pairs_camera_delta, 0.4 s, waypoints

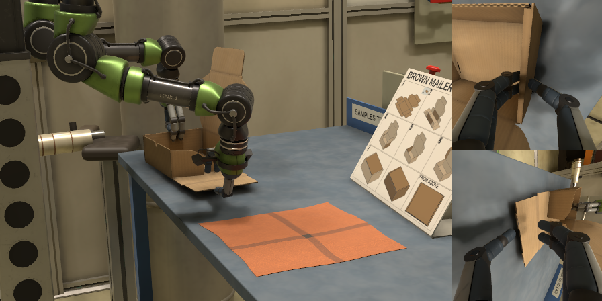R -22 64 1722, -27 42 86, -26 -90 36, 36, tips 0 -27 146, 12 26 147, -12 26 147. L -141 -40 2104, 16 98 -7, -34 13 93, 4, tips 0 10 143, 12 -12 145, -12 -11 145. Base. Camera 536, -4 -97 -25

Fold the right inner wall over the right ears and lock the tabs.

R: position x=+0 y=+12 z=+3 rotation rx=-0.8 ry=+0.0 rz=+0.1 grip=-1 thumb thumb_x=+0 thumb_y=+1 thumb_z=+0 index index_x=+0 index_y=-1 index_z=+0 middle middle_x=+0 middle_y=+0 middle_z=+0 | L: position x=-1 y=+2 z=+3 rotation rx=-1.5 ry=+0.4 rz=-0.5 grip=-4 thumb thumb_x=+0 thumb_y=-14 thumb_z=-7 index index_x=+0 index_y=+13 index_z=-5 middle middle_x=+0 middle_y=+14 middle_z=-6 | base forward=+0 left=+0 turn_left=+0.0
